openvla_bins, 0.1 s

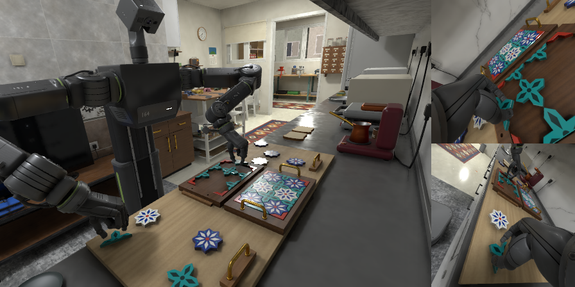R -239 204 511, 5 94 34, 88 -20 43, 18, tips 13 18 105, 13 60 105, 5 36 62, -8 34 55, -18 33 50. L 84 68 811, 7 94 34, -79 -16 59, 8, tips 12 -24 104, 13 -53 106, 5 -37 58, -8 -34 52, -18 -34 47. Base. Camera 1294, -5 -94 -34

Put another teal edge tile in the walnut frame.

128 130 128 128 128 128 58 128 128 128 128 128 128 128 128 128 128 128 128 128 128 128 128 129 129 128 128 128 0 128 128 128 128 128 128 128 128 128 128 128 128 128 128 128 128 128 128
